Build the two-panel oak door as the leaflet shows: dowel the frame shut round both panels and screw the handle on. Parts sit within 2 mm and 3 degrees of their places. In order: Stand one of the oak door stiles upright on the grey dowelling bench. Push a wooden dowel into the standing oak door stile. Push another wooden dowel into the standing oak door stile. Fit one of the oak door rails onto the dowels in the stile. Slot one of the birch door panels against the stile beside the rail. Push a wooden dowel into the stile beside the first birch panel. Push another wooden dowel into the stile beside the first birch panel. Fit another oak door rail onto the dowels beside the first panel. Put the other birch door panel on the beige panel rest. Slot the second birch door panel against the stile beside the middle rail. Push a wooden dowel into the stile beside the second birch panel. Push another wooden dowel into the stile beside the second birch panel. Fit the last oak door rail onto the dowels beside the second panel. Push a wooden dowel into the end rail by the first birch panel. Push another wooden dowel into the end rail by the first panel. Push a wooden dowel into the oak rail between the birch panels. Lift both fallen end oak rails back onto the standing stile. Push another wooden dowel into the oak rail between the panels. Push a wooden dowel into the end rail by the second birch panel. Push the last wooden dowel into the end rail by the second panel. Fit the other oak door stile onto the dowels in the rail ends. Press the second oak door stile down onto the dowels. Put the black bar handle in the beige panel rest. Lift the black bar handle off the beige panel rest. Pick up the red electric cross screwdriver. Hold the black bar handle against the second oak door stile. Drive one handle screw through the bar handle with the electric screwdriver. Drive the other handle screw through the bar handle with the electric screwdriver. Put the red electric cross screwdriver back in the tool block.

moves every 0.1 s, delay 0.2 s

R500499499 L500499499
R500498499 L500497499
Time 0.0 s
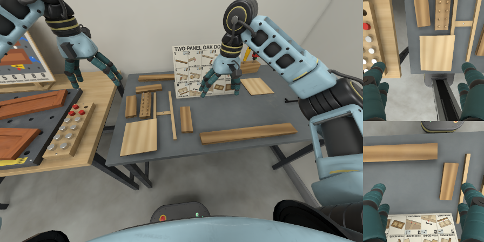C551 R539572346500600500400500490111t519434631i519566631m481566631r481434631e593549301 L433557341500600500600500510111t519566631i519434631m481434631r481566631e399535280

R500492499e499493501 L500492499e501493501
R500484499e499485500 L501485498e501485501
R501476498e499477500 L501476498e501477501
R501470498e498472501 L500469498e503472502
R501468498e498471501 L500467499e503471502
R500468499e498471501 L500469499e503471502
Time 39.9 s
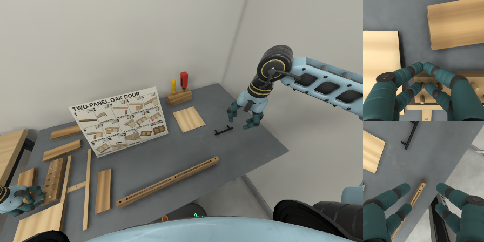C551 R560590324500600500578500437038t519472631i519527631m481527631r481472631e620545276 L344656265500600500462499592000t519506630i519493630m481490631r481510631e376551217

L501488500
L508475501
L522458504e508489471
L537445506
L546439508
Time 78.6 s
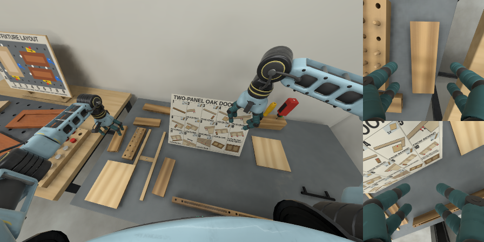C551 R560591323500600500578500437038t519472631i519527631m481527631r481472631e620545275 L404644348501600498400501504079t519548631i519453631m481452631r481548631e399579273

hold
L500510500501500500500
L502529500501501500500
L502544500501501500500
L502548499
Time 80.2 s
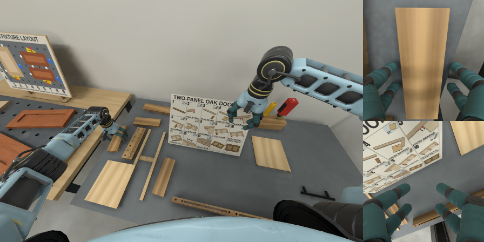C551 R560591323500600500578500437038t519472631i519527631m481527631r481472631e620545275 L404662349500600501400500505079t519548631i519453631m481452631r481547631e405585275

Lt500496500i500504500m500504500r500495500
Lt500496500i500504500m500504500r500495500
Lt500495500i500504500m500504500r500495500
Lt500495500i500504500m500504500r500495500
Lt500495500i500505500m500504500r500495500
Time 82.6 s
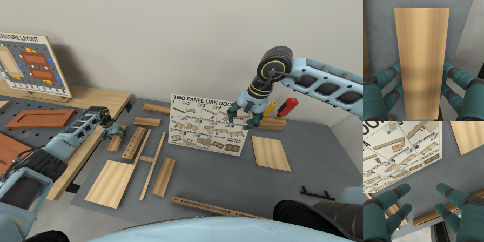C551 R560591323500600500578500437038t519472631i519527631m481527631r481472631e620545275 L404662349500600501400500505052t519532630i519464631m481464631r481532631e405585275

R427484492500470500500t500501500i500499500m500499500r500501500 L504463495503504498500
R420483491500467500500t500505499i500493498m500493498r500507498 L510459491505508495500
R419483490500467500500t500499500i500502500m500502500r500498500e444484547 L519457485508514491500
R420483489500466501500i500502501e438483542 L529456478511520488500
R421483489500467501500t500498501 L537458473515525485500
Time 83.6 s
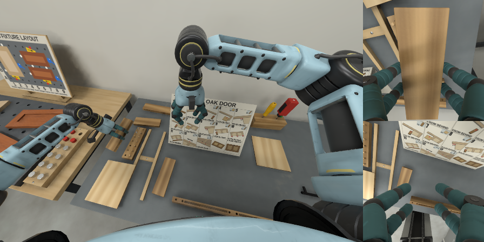C551 R508580318502600500600498509035t519474631i519526631m481526631r481474631e583536304 L423633337529593521414516548052t519532630i519464631m481464631r481532631e386578254

L547464470519531481500
L546464470519531480500
L545464471519531480500
L545464471519531480500
L546464472519531481500
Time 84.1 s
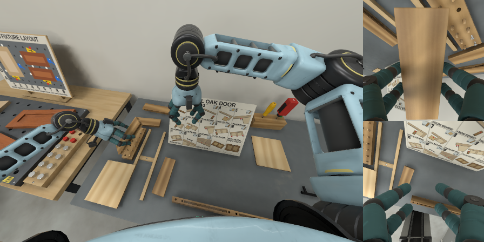C551 R506579318500600500599500510035t519474631i519526631m481526631r481474631e581536305 L442618325562575523449516585052t519532630i519464631m481464631r481532631e379572242

L544466473518530482500
L532476480513522487500
L518486489
hold
hold
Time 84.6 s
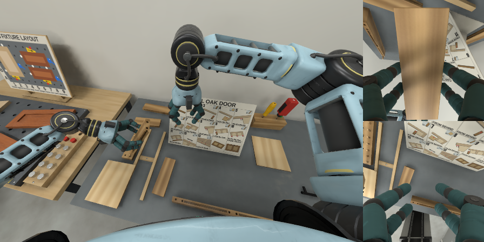C551 R507579318500600500599500510035t519474631i519526631m481526631r481474631e581536305 L459605314584553509488501599052t519532630i519464631m481464631r481532631e379574240

L501499499500500499500
hold
B499498499
B495493497
B488486493
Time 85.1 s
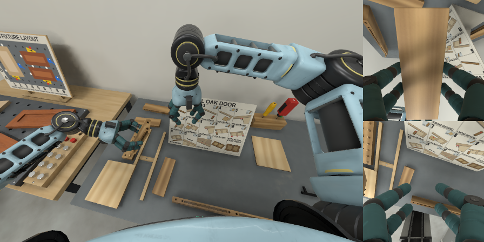C551 R507579318500600500599500510035t519474631i519526631m481526631r481474631e581536305 L460604314585551508490500600052t519532630i519464631m481464631r481532631e380575240

R504499497 B482479489
B476472486
B471466483
B466460480
B462455478
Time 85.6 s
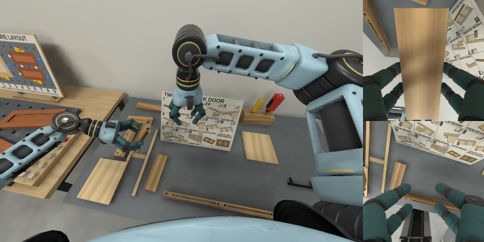C551 R507579318501600500599499510035t519474631i519526631m481526631r481474631e580536306 L461604313585551508490500600052t519532630i519464631m481464631r481532631e379575240

B458452476
B456449474
B454447473
B453446473
B454447473
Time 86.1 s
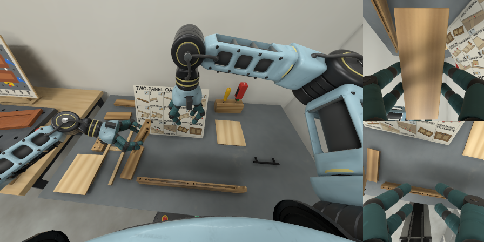C551 R507579318500600500599500510035t519474631i519526631m481526631r481474631e581536304 L460604314585551508490500600052t519532630i519464631m481464631r481532631e380575240

B455448473
B457450474
B460453476
B464458479
B468463481
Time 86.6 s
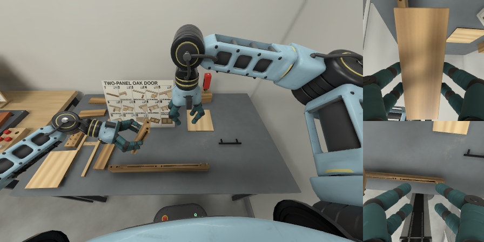C551 R506579318500600500599500510035t519474631i519526631m481526631r481474631e580536305 L460604314585551508490500600052t519532630i519464631m481464631r481532631e379575240

B473468484
B478475488
B484482491
B491489494
hold
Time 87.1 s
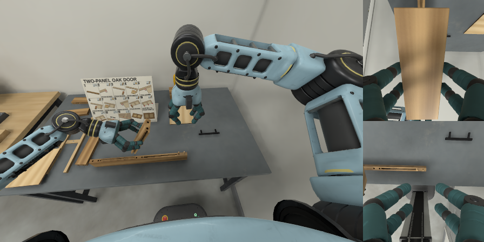C551 R506579319500600500599500510035t519474631i519526631m481526631r481474631e578536306 L460604314585552508490500600052t519532630i519464631m481464631r481532631e378575241

hold
hold
hold
hold
hold
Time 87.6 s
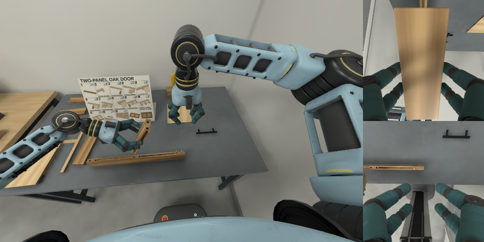C551 R507580318501600500599499510035t519474631i519526631m481526631r481474631e581536304 L460604314586551508490501600052t519532630i519464631m481464631r481532631e381575240

hold
hold
hold
hold
hold
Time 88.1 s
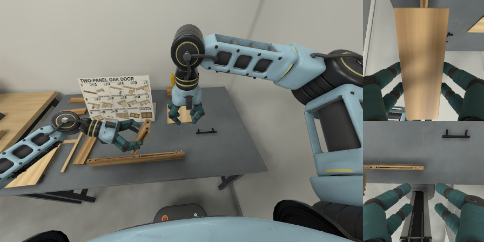C551 R506579318500600500599500510035t519474631i519526631m481526631r481474631e581536305 L460604314585551508490500600052t519532630i519464631m481464631r481532631e380575240

R482502497 L506506500501500489500
R461504496 L511514502503500477500
R444506495 L513521503503500469500
R439506495 L512524503504500467500
R440508494 L512527503503500470500
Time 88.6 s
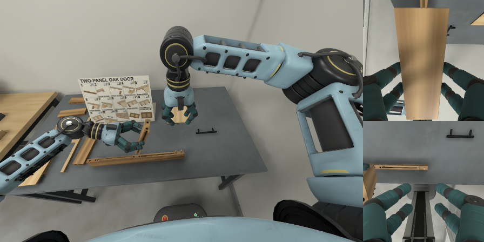C551 R496581318501600500599499510035t519474631i519526631m481526631r481474631e570536307 L463607315594533508491500600052t519532630i519464631m481464631r481532631e383582239

R443511493 L513529502503499475500
R449518493 L510521500502499484500
R457523494 L507511499
R472520496
hold
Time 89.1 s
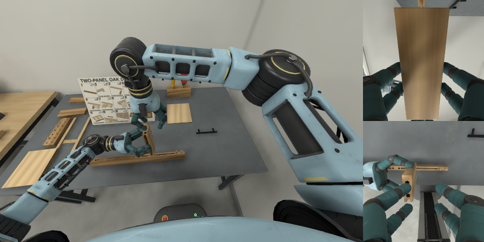C551 R475585316501600499599499510035t519474631i519526631m481526631r481474631e552536307 L467616316600501509491500600052t519532630i519464631m481464631r481532631e393597238

R496503499 Lt499472491i501545482m501545482
hold
L501499499
hold
R501500499
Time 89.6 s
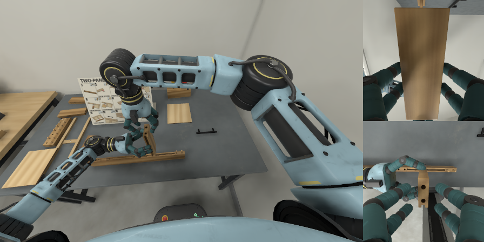C551 R469589316501600500599499510035t519474631i519526631m481526631r481474631e545539306 L467617316600500509491500600052t518532630i519464631m481464631r481532631e394598238

R501501499
R502507499501501501500
R503514498
R503519498501502502500
R502520498
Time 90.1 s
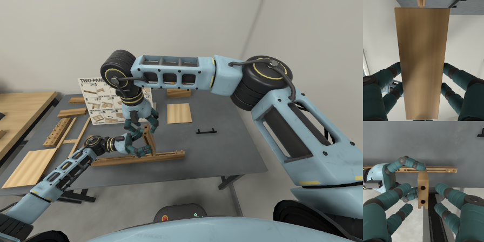C551 R469591316500600501600500510035t519474631i519526631m481526631r481474631e545539306 L467617316600500510490500600052t518532630i519464631m481464631r481532631e394598238

R502514499
hold
hold
hold
hold
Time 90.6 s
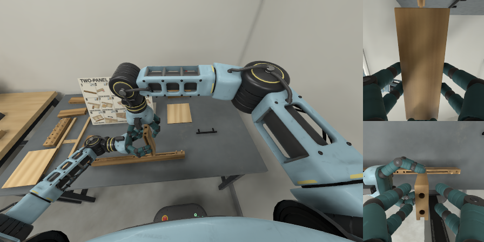C551 R469597316499600501600501508035t519474631i519526631m481526631r481474631e547542307 L467617316600500510490500600052t518532630i519464631m481464631r481532631e394598238

Rt500505500i500494500m500495500r500504501
hold
Rt500505500m500495500r500504500
Rt500506500i500494500m500495500r500506500
Rt500505500i500494500m500495500r500506500
Rt500506500i500494500m500495500r500505500
Rt500500499i500494500m500495500r500506500
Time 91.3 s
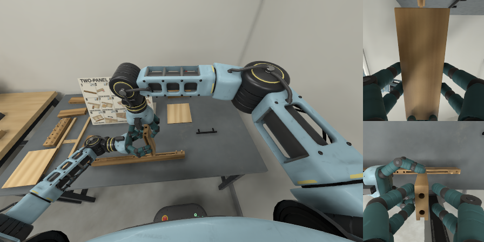C551 R469597316499600501600501508023t519480631i519520631m481521631r481479631e547542307 L467617316600500510490500600052t518532630i519464631m481464631r481532631e394598238

Ri500497500m500495500r500506500
Ri500500499m500495500r500501500
Rt500506498i500491496m500493497r500509496
Rt500517494i500475487m500477488r500526487
Rt500526487i500463476m500464476r500539475
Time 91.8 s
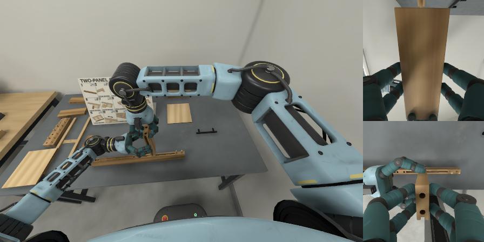C551 R469597316499600501600501508017t519482631i519515631m481515632r481482632e547542307 L467617316600500510490500600052t518532630i519464631m481464631r481532631e394598238

Rt500527485i500460472m500461472r500542471
Rr500541472
Rt500526486
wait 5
R501498499
hold
hold
hold
Lt500485497i500525494m500525494r500476493
Lt501500500i500499500m500499500r500499500
Lt500502500i500498500m500498500r500502500
Lt500504500i500496500m500496500r500504500
Lt500511500i500491500m500491500r500511500
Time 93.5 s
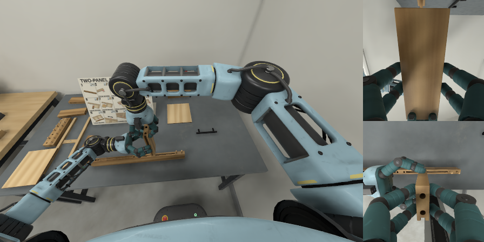C551 R469597316499600501600501508012t519485630i519513631m481513631r481485631e546542307 L467617316600500510490500600055t519534631i519462631m481462631r481534631e394598238

Lt500512500i500490500m500490500r500513500
Lt500508500i500495500m500495500r500509500
Li500499500m500499500r500503500
hold
Li500501500m500501500
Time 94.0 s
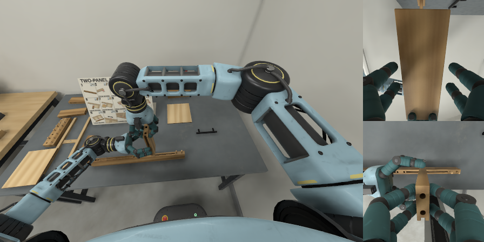C551 R469597316499600501600501508012t519485630i519513631m481513631r481485631e547542307 L467617316600500509491500600075t518546631i519454631m481454631r481546631e394598238

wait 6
L502500499
hold
hold
hold
R503499499500504501500 L483499497t500493500i500506500m500506500r500494500
R505499499500509501500 L467499496t500487500i500512500m500512500r500488500
R508499498500518500500 L462499495t500487500i500512500m500512500r500488500
R510499498500527500500 L471499496t500488500i500512500m500512500r500488500
R514499498500535500500 L483500497t500495500i500506500m500506500r500495500
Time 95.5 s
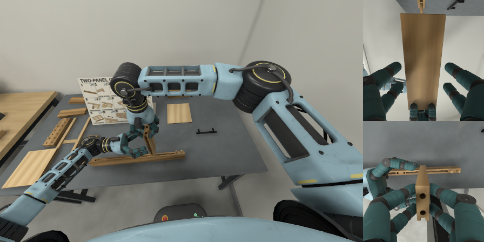C551 R470597316498600501600502502012t519485630i519513631m481513631r481485631e547542307 L461617315600500510490500600059t518537631i519461631m481461631r481539631e393596237

R517499499500541500500 L492501498500500501500t500495500i500505500m500505500r500495500
R518499499499544499500 L502503499500500504500t500499500i500501500m500501500r500499500
R518500499499546499500 L509506499499501508500t500492499i500512498m500512498r500488498
R517500499499546499500 L518511499499501512500t500499500i500503500m500503500r500497500
R518500499500546500500 L524515500498501515500t500492498i500513497m500513497r500487497
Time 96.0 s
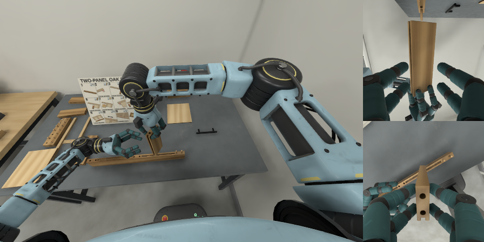C551 R476597315499600502587501450012t519485630i519513631m481513631r481485631e552541308 L455618315599503510490500600042t518528631i519470631m481470631r481530631e391594236

R519500500499545500500 L529517500499500518500t500502501i500498501m500498501r500502501
R521501500499544500500 L531517500498500519500
R523502501499540500500e518496500 L532517500499500519500
R526502501500534500500e522495499 L532517500499500519500t500502500m500497500
R531502502500524500500e528495498 L531517500499500519500
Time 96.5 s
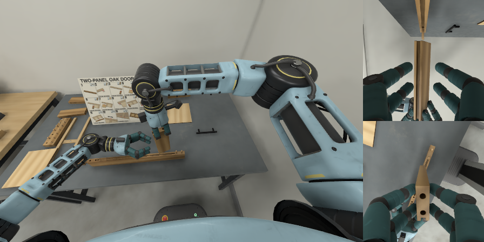C551 R484598316500600501532501405012t519485630i519513631m481513631r481485631e561539308 L467626315596528508492501600035t518526631i519474631m481474631r481526631e390592240

R534502502500515500500e529500498 L529516500499500518500
R526501501e523501498 L521511500499500513500
R515500500499503500500e511501499
hold
hold
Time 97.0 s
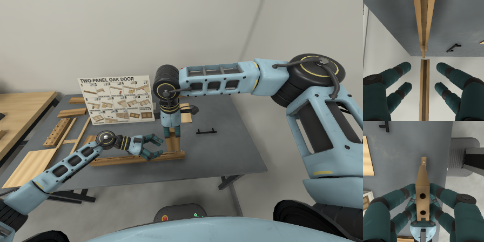C551 R494599317500600501510501400012t519485630i519513631m481513631r481485631e570539307 L476632315588547507492500600037t518527631i519473631m481473631r481527631e391592245

L500500498
hold
hold
R506501500
R510503500500500499500
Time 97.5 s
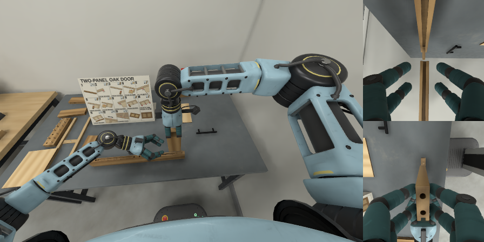C551 R495599317500600500509500400012t519485630i519513631m481513631r481485631e571539307 L477633315587548507492500600037t518527631i519473631m481473631r481527631e391592246

R514504500499501499500
R514504500
R511502500
hold
hold
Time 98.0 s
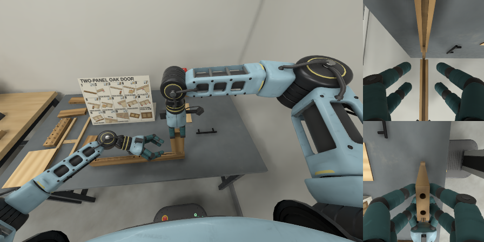C551 R499600317501600499508499400012t519485630i519513631m481513631r481485631e574539307 L477633315587548507492500600037t518527631i519473631m481473631r481527631e391592246

hold
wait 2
R500500499
R500502499499500499500 L502499499
R500506499 L506499499
R501510499i500460471r500540473 L511498500
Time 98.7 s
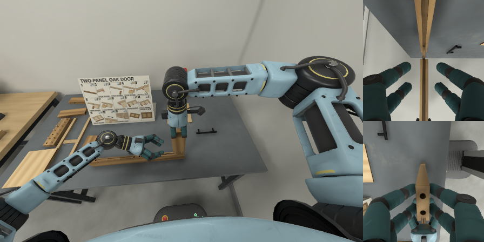C551 R500601317501600499508499400012t519485630i519513631m481513631r481485631e575539307 L477633315587548507492500600037t518527631i519473631m481473631r481527631e391592246

R501512500 L518498501
R502513500 L525497502
R502516500 L531496502
R502518500 L534496503
R502516500500500500500 L535496504
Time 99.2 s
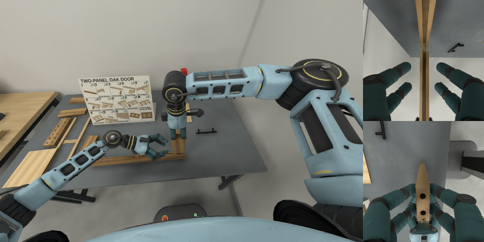C551 R500604318502600498508498400011t519485630i519513630m481513630r481485631e574541308 L485632316587548507492500600037t518527631i519473631m481473631r481527631e394594250

L534496504
L524497503
L513498502
R501511500
hold
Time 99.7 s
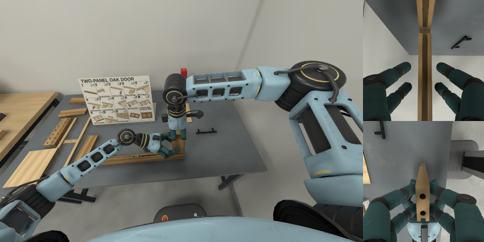C551 R500606318501600499508499400011t519485629i519513630m481513630r481485631e574542308 L496631318587548507492500600037t518527631i519473631m481473631r481527631e399597255

hold
hold
L500500501
L499501502
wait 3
Lt500495500i500505500m500505500r500494500
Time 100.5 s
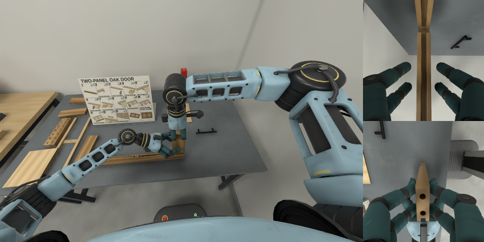C551 R499606318501600499508499400011t519485629i519513630m481513630r481485631e574542308 L496631318587548507492500600037t518527631i519473631m481473631r481527631e400597256

hold
Lt500495500i500506500
Lt500495500i500506500m500504500r500494500
Lt500496500i500506500m500504500r500494500
Lt500496500i500506500m500504500r500494500
Lt500496500i500506500m500504500r500494500
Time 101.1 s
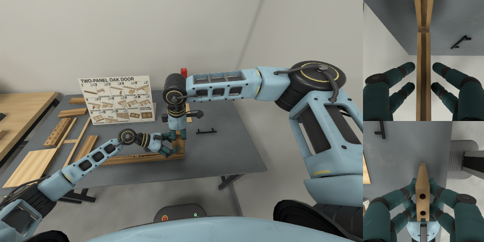C551 R499606318501600499508499400011t519485629i519513630m481513630r481485631e574542308 L496631318587548507492500600023t518520631i519480631m481479631r481519631e400597256

Lt500496500i500506500m500504500r500499500
Lt500496500i500500499m500504500
Lt500501500i500500499m500504500
Lt500499500i500503499m500500501r500497499
Lt500489495i500520492m500515493r500481492
Lt500478489i500534482m500530483r500467482
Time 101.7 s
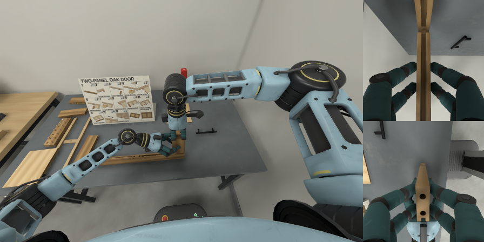C551 R500606318501600499508499400011t519485629i519513630m481513630r481485631e574542308 L496631318587548507492500600017t518517631i519483631m481484631r481517632e400597256

Lt500472484i500542471m500539473r500459471
hold
Lr500460472
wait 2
R501513501 L500503501
R501515501 L500507501
R501517501 L500510501
R501517501 L500512501
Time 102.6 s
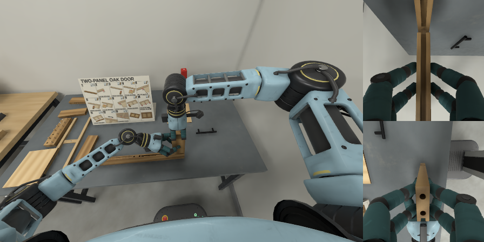C551 R499606318501600499508499400011t519485629i519513630m481513630r481485631e574542309 L496631318587548507492500600012t518514630i519486631m481486630r481514631e400598256

R501518502 L500514501
R501518502 L500516501500499500500
R501518502 L500518502
R501518503 L500519502
hold
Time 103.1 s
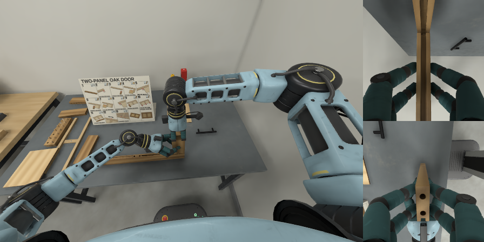C551 R499608319501600499508499400011t519485629i519513630m481513630r481485631e573543310 L496634319588547508492500600012t518514630i519486631m481486630r481514631e401599257

L500516502
R501514503 L500515502
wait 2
R501510503 L500511502
R501507502 L500507502
R501503501 L500503501
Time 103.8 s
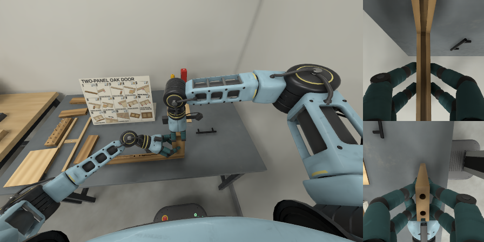C551 R499609320501600499508499400011t519485629i519513630m481513630r481485631e573544310 L496635320588547508491499600011t518514630i519486631m481486630r481514631e401599257

R501500500 L500500501
R501500499 L500499500
hold
hold
hold
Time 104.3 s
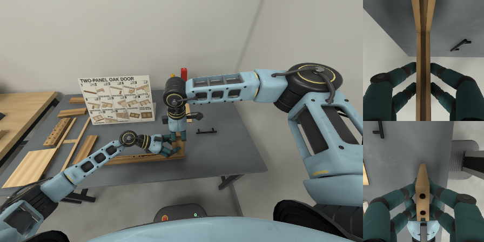C551 R500608318501600498508498400011t519485630i519513630m481513630r481485631e574543308 L496634318588548507491500600012t518514630i519486631m481486630r481514631e400598254

R501500498
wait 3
Rt500520490i500468481m500470481r500532481 Lt500480490i500533480m500530482r500468481
Rt500507497i500488495m500489495r500512495 Lt500493497i500512495m500511495r500488495
Rt500499500i500501500m500501500r500499500 Lt500501500i500499500m500499500r500501500
Rt500497500i500503500m500503500r500497500 Lt500503500i500497500m500497500r500503500
Rt500496500i500505500m500505500r500495500 Lt500505500i500496500m500496500r500505500
Rt500490501i500512500m500511500r500490500 Lt500518500i500482499m500483500r500519499
